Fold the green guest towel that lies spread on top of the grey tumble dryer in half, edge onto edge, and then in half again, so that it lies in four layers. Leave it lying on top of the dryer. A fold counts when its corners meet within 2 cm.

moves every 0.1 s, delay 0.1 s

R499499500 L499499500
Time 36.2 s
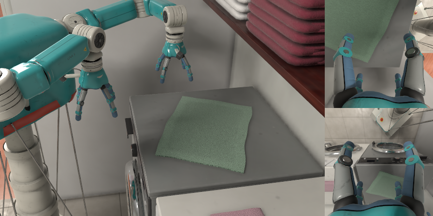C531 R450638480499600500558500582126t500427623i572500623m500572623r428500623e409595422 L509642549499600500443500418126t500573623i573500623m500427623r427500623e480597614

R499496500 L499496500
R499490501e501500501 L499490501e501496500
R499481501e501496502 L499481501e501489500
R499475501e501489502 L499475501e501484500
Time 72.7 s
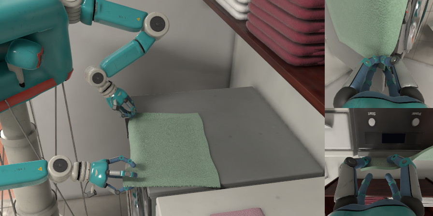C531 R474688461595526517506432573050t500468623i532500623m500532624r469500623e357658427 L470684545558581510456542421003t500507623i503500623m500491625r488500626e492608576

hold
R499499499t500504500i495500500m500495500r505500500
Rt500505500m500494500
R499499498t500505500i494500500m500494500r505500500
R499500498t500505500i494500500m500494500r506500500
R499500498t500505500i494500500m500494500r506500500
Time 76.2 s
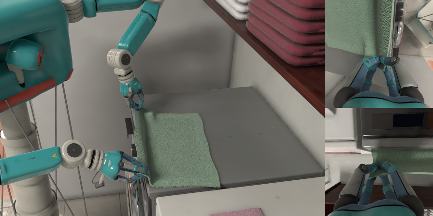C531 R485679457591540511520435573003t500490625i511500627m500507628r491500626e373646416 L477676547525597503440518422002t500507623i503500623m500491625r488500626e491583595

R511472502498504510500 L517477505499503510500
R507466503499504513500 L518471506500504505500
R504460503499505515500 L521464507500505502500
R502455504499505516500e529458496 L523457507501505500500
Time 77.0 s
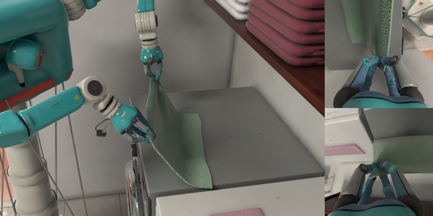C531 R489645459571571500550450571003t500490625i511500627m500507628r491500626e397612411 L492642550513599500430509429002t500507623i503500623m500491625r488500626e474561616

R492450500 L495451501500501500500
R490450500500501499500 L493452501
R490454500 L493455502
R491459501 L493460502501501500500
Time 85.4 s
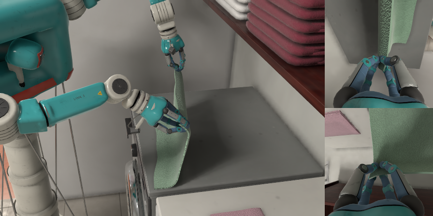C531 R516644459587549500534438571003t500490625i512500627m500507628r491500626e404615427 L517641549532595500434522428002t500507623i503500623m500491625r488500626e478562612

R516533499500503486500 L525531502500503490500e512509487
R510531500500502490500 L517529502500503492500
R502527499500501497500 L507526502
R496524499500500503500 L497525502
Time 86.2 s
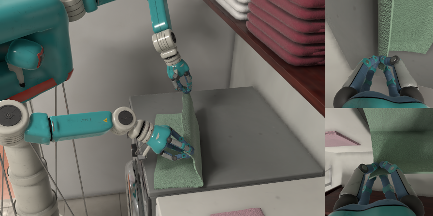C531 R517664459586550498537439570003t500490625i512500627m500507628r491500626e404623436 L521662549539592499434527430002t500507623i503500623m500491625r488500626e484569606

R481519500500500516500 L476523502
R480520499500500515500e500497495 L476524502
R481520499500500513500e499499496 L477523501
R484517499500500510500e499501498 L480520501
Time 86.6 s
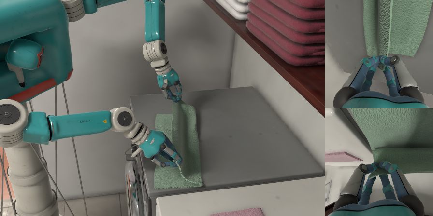C531 R507674459571570499551449569003t500490625i511500627m500507628r491500626e404621433 L511672550538592499433527431002t500507623i503500623m500491625r488500626e486575604

R490510499500500506500 L487513502
R495503499
R498500499 L497501501
R499500499
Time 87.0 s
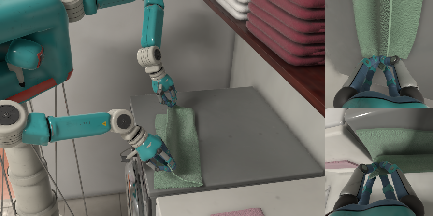C531 R505677459568574499554452569003t500490625i511500627m500507628r491500626e403622433 L508676550539592500433527431002t500507623i503500623m500491625r488500626e487577603

hold
hold
hold
R495505494499499502500 L490506497
R490510490499498503500 L482512494500499500500
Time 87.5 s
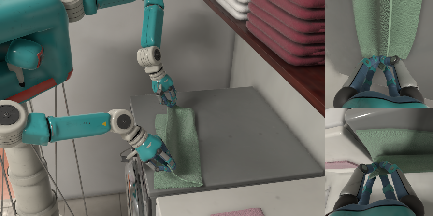C531 R504678459567575499554453570003t500490625i511500627m500507628r491500626e403622432 L506677549539592500434527430002t500507623i503500623m500491625r488500626e487578602

R489513489500499503500 L481514493
R490514491500499502500 L483514496500499500500e506512489
R491512495 L487513499e505509491
R492510498 L490511501
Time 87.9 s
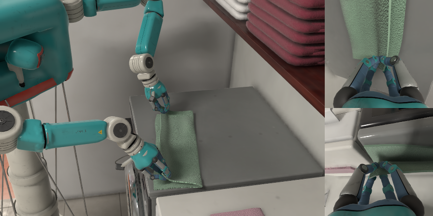C531 R500683456564577500554454571003t500490625i512500627m500507628r491500625e401624430 L501682547539592500435527430002t500507623i503500623m500491625r488500626e489582599

R495506498 L493507502500500501500
hold
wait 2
R499499499t500516491i476500485m500474485r521500486 Lt500489494i484500490m500521487r526500485
R499498499t500503497i490500493m500489494r508500494 L498500502t500501499i498500497m500507494r512500492
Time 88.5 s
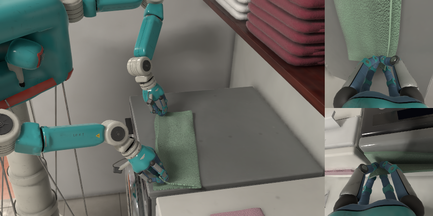C531 R499685456564577500554454571003t500490625i512500627m500507628r491500625e400625429 L499684547539592500435527429002t500507623i503500623m500492625r487500627e490584597

R499497498t500479500i517500498m500515499r480500499 Lt500525502i526500502m500480500r484500498
Rt500467499i536500497m500542497r464500498 L498500502t500535502i539500502m500461499r466500497
R499498499t500464499i539500497m500543495r459500499 L497499501t500539500i543500501m500457499r462500497
R498497501t500476498i529500498r471500499 L497498500t500528497i530500499m500469498r471500497
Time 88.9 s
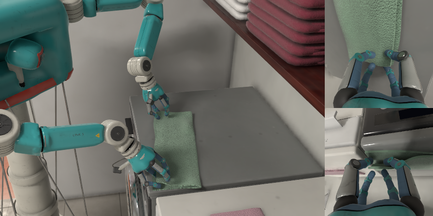C531 R499685455564577500554454571059t500462624i537500625m500535627r464500625e400625428 L499684547538592500435527429061t500537625i533500625m500463625r462500625e490584598

R497497501t500487498i515500498m500516496 L497498500t500520496m500486498r487500498
Rt500496499i510500499m500506498r495500499 L497499500t500514497m500496499
R498499501i508500499 L497499500
R497498501i508500499 L497499500m500501500r501500500
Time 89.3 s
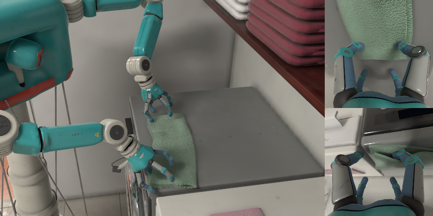C531 R498684455564577500554454571086t500450623i548500623m500550623r450500623e399625427 L498683547538593500434527429093t500557621i549500624m500450623r450500623e490584598

R497498501 L497498500t500501501
R497498501 L497498500t500499501
L497498501t500497502
R498498500i503500501 Lt500496502
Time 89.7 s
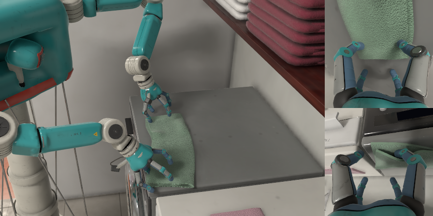C531 R497683455564577500554454571087t500450623i552500622m500550623r450500623e399625427 L497683547538593500434527429093t500557621i549500623m500450623r450500623e490584598

R498497500 L498498501t500496502
R498497500i501500501 L497498500t500496501
R498497500 L497498500t500496500
R498497501i499500500 L497499500t500497500
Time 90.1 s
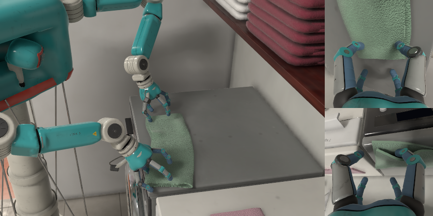C531 R497683455564577500554454571086t500450623i553500623m500550623r450500623e398625425 L496683547538593500434527429087t500551623i549500623m500450623r450500623e490584598

R498497501 L498498500t500497500
R498497500i497500500 L497498500
R497497500i497500500
L497498500t500501500
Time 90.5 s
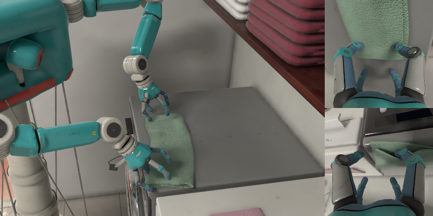C531 R496682455564577500554454571086t500450623i551500623m500550623r450500623e398626425 L495682547538592500434527429085t500549623i549500623m500450623r450500623e490584598

R498497501
R498497500 L497498501
R498497500 L497498501
R498498500 L497498500
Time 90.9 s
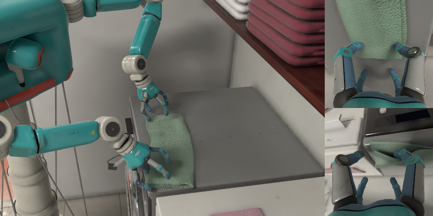C531 R495682455564577500554454571086t500450623i550500623m500550623r450500623e397626424 L494682547538592500434527429086t500550623i549500623m500450623r450500623e490584598

R497498500 L497499500
hold
hold
R499499501 L499498500
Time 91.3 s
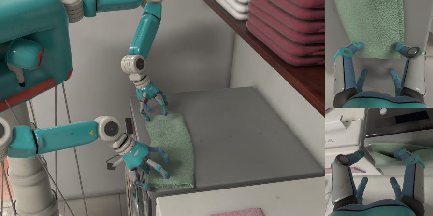C531 R495682455564577500554454571086t500450623i550500623m500550623r450500623e397626423 L493682547538592500434527429086t500550623i549500623m500450623r450500623e490584598

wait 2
R491498500 L499492501t500505500i505500500m500496500r496500500
R482496500 L500484501t500513500i513500500m500487500r487500500
R476488500 L503477501500498503500t500521500i521500500m500479500r479500500
R473481501 L507474501500495507500t500518500i519500500m500481500r481500500
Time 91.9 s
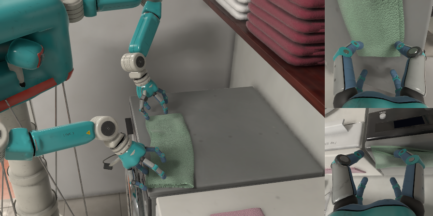C531 R490681455564577500554454571086t500450623i550500623m500550623r450500623e393627418 L493678547537593500434527429101t500558624i557500624m500443624r443500623e489580600

R472475500 L511477500499492510500i512500499
R470474497 L512483498497489511500
R466478490500500502500 L510490493494488510500
R461483483499501504500e479492470 L508496489493487508500
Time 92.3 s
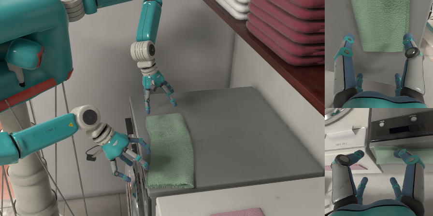C531 R477671454564577500554455571086t500450623i550500623m500550623r450500623e385626407 L498670546523597501441515420126t500573624i573500623m500427623r427500623e486573603

R458486477499500506500 L505499486493487506500e503500494
R456488473499500507500 L503500483492486506500e504500493
R455489469499500508500 L503500482492486506500e504502493
R455490468499500509500 L502500482492487506500e504504493
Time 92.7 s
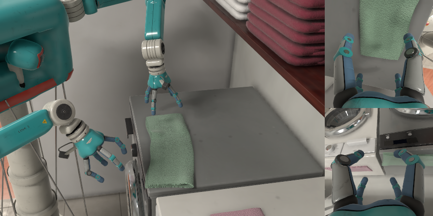C531 R458665444557582499558461571086t500450623i550500623m500550623r450500623e373621394 L500670540513599494458500409126t500573624i573500623m500427623r427500623e488574600

R456491467499501510500 L501500482493487505500e504504494
R457491466499501510500 L500500481493487505500e505504491
R457492466499500510500 L499501481493487506500
R458492466499500510500 L500500481492487505500
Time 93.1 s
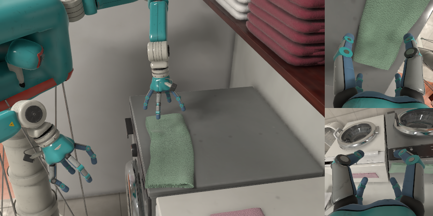C531 R441662431546589497564469571086t500450623i550500623m500550623r450500623e361615385 L500670532508599487475489404126t500573624i573500623m500427623r427500623e489575598

R458493466499501510500 L500500481492488505500
R459493467499501510500 L500500482493488505500
R462493470499500509500 L499500484494489505500
R467494475499500508500 L500499486494491504500
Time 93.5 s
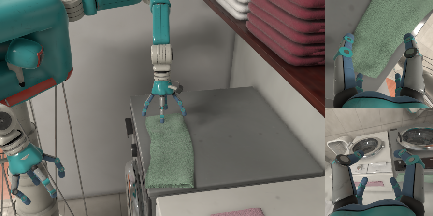C531 R422660416533594496568480571086t500450623i550500623m500550623r450500623e345605378 L500671523503597477495477403126t500573624i573500623m500427623r427500623e491577595

R481496486 L500499492496494502500
R494497496
hold
hold
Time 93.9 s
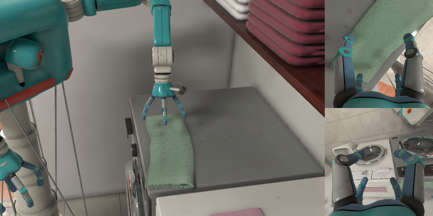C531 R413658410526596495569485571086t500450623i550500623m500550623r450500623e336600377 L500671519501596472505472404126t500573624i573500623m500427623r427500623e491579594

hold
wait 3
L499498501
hold
hold
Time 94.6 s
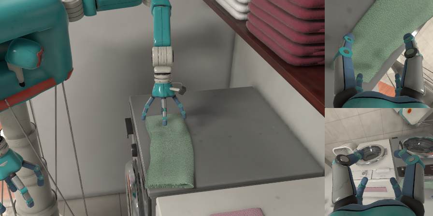C531 R413658410526596495569485571086t500450623i550500623m500550623r450500623e337600377 L500671520501596472505472404126t500573624i573500623m500427623r427500623e491579594

hold
Li501500499r499500499
Li507500496r492500496
Li514500492r486500493
Li519500489r485500492
Li514500492r486500491
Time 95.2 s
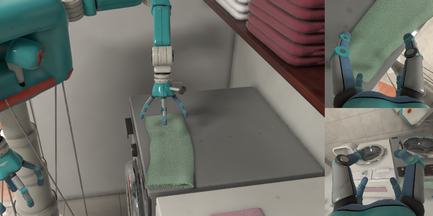C531 R413658410526596495569485571086t500450623i550500623m500550623r450500623e337600377 L500671520502596472505472404126t500573624i581500619m500427623r418500619e491579594

Li509500494r489500492
Li506500495r492500493
hold
hold
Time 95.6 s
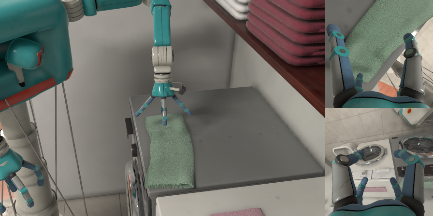C531 R413658410526596495569485571086t500450623i550500623m500550623r450500623e337600377 L500671520501596472505472404126t500573624i593500611m500427623r405500610e491579594

L499506500i503500497
L499513499i503500497r498500498
L500517499r498500498
L500517499r498500498
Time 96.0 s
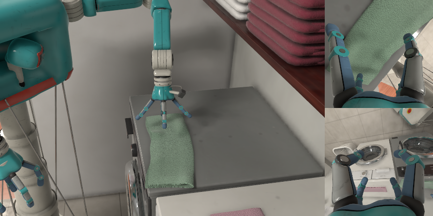C531 R413658410526596495569485571086t500450623i550500623m500550623r450500623e337600377 L500675519501596472505472404126t500573624i594500611m500427623r408500612e492581593

L499516499r498500498
L499513499r498500498
L500507499
L500502500
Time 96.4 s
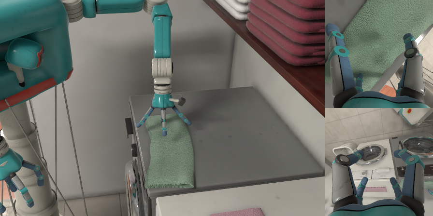C531 R413658410526596495569485571086t500450623i550500623m500550623r450500623e337600377 L500682519501596472505472404126t500573624i594500611m500427623r410500614e493586590

Lm500501500r496500497
hold
hold
L499502500m500501500r497500497
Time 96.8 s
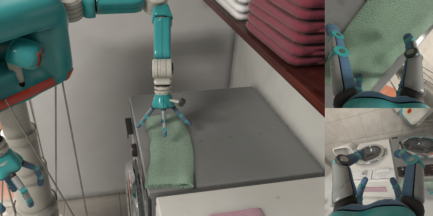C531 R413658410526596495569485571086t500450623i550500623m500550623r450500623e337600377 L500682519502596473505473404126t500573624i594500611m500427623r407500612e493586590

L499504500r497500497
L500504500r497500497
Lm500502501r498500498
Lm500503501
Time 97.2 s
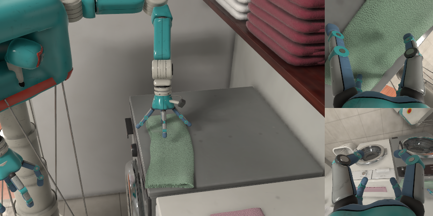C531 R413658410526596495569485571086t500450623i550500623m500550623r450500623e337600377 L500683518502596473505473404126t500573624i594500611m500426622r407500612e493586589

hold
L499502503m500504502r498500498
L500502512499501500500r498500498
L501503522r498500498e496495514
L502503529498502500500i503500497
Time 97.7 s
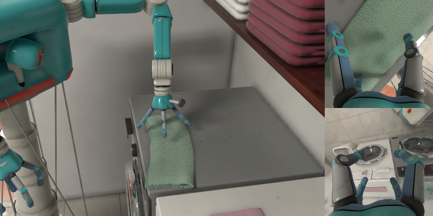C531 R413658409526596495569485571086t500450623i550500623m500550623r450500623e337600377 L500682520502596474505474404126t500573624i594500610m500429624r409500613e493586590

L501503533m500496499
L501503536499502500500m500493498
L501504538m500491497
L502503538499502501500m500490497
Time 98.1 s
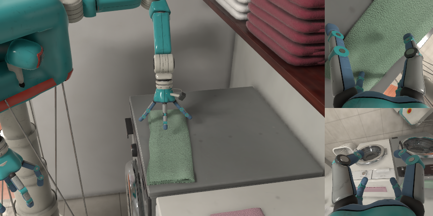C531 R413658410526596495569485571086t500450623i550500623m500550623r450500623e337600377 L501682534501596474502473404125t500573624i594500610m500434625r410500614e488582602

L502503539499502501500m500489496
L502503540499502500500m500490496
L501503541m500491496
L501503540499502500500
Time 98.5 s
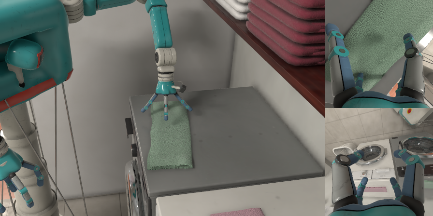C531 R413658410526596495569485571086t500450623i550500623m500550623r450500623e337600377 L503682549500596474499474404126t500573624i594500610m500428624r410500614e482579611

L501502539
L501502537499502501500
L501502536
L501502533499502500500
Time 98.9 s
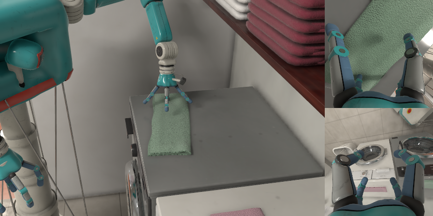C531 R413658410526596495569485571086t500450623i550500623m500550623r450500623e337600377 L504683564499596474496474404126t500573624i594500610m500425622r410500614e476576619

L501502531m500497499
L501501528m500498499
L500501524498501501500m500499499
L499502515
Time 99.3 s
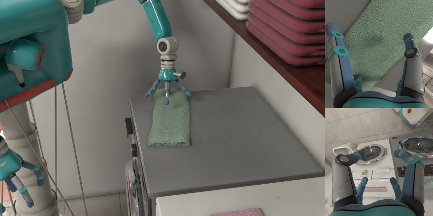C531 R413658410526596495569485571086t500450623i550500623m500550623r450500623e337600377 L505683576499596474495474404126t500573624i594500610m500425622r410500614e472575623

L499502506499500500500
Lm500497499
hold
hold
